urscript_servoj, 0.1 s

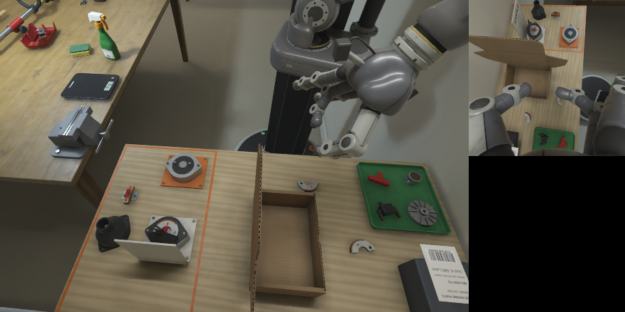R joints -94 53 -98 111 9 73 130, 536 96 1165, 26 -45 -85, -93 -36 -10, 43, tips 0 -41 166, 30 123 158, 0 26 160, -30 123 158. Torso joints 797. Camera 872 70 1522, -53 -22 -82, -38 93 -1
servoj([-1.6381, 0.9203, -1.7074, 1.9309, 0.1538, 1.2658, 2.2752])
rq_move(182)
set_thumb([0.000, -0.041, 0.166])
set_index([0.030, 0.123, 0.158])
set_middle([0.000, 0.026, 0.160])
set_ring([-0.030, 0.123, 0.158])
set_torso([0.797])

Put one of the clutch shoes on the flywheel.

servoj([-1.6869, 0.8273, -1.6866, 1.9915, 0.2738, 1.1681, 2.2207])
rq_move(201)
set_thumb([0.000, -0.031, 0.158])
set_index([0.030, 0.125, 0.157])
set_middle([0.000, 0.024, 0.160])
set_ring([-0.030, 0.125, 0.157])
